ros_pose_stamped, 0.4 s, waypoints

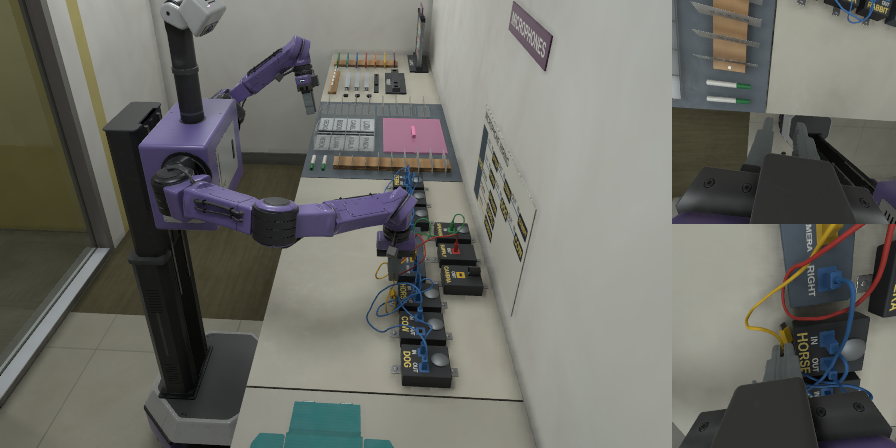R 590 -192 77, 0 0 -100, 100 3 0, 3. L 311 490 264, 20 -22 -96, -6 -98 21, 28. Base. Camera 505 -1312 951, -5 84 -54, 100 6 0
right_pose: {position: {x: 0.5896, y: -0.1923, z: 0.0770}, orientation: {x: -0.697, y: -0.717, z: 0.002, w: 0.000}}
right_gripper: {position: 0.0028}
left_pose: {position: {x: 0.3107, y: 0.4904, z: 0.2637}, orientation: {x: 0.989, y: -0.020, z: 0.104, w: 0.108}}
left_gripper: {position: 0.0278}
base: {forward: 0.0000, left: 0.0000, turn_left: 0.000}

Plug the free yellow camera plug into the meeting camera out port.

right_pose: {position: {x: 0.5898, y: -0.1927, z: 0.0650}, orientation: {x: -0.697, y: -0.717, z: -0.001, w: 0.001}}
right_gripper: {position: 0.0000}
left_pose: {position: {x: 0.3097, y: 0.4909, z: 0.2632}, orientation: {x: 0.989, y: -0.020, z: 0.104, w: 0.108}}
